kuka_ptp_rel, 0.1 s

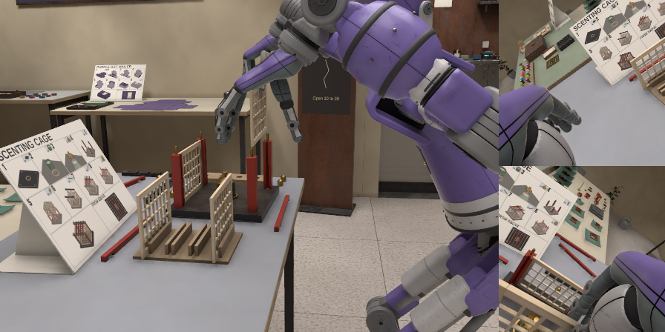R joints 146 45 -80 123 82 -103 81, 460 -128 349, 0 -5 -100, 99 -13 0, 2, tips 15 38 126, 25 54 126, 6 56 125, -10 42 61. L joints -32 77 101 119 93 -90 15, 368 440 325, 0 0 -100, -100 0 0, 96, tips 15 12 123, 21 -106 124, 4 -106 125, -13 -107 122. Torso joints 361. Base. Camera 246 1229 481, 17 -95 -25, -99 -17 -2

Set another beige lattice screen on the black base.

R: PTP_REL {A1 -0.53, A2 0.13, A3 -0.23, A4 0.50, A5 -0.54, A6 0.26, A7 0.36}
R: GRIP(0.0)
